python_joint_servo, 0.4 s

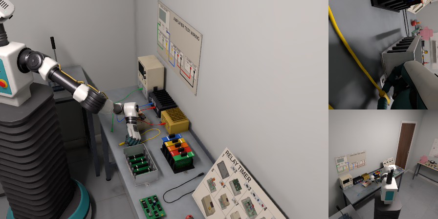R joints -38 68 90 52 -98 113, 58 -613 11, -49 31 -81, -51 -86 -2, 1, tips 18 35 106, 19 59 107, 6 44 64, -10 41 57, -22 41 52. Torso joints 451. Base. Camera -1124 -1164 1207, 78 23 -58, 31 -95 3
arm.servo_j([-0.672, 1.185, 1.578, 0.906, -1.711, 1.975])
arm.gripper.move(0.001)
arm.move_thumb(0.018, 0.035, 0.106)
arm.move_index(0.019, 0.059, 0.107)
arm.move_middle(0.006, 0.044, 0.064)
arm.move_ring(-0.010, 0.041, 0.057)
arm.move_little(-0.022, 0.041, 0.052)
torso.move(0.451)
base.move(0.000, 0.000, 0.000)

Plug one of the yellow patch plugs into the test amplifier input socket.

arm.servo_j([-0.841, 1.532, 1.475, 1.458, -1.342, 1.613])
arm.gripper.move(0.000)
arm.move_thumb(0.018, 0.040, 0.103)
arm.move_index(0.019, 0.053, 0.104)
arm.move_middle(0.006, 0.045, 0.062)
arm.move_ring(-0.011, 0.042, 0.056)
arm.move_little(-0.021, 0.041, 0.052)
torso.move(0.452)
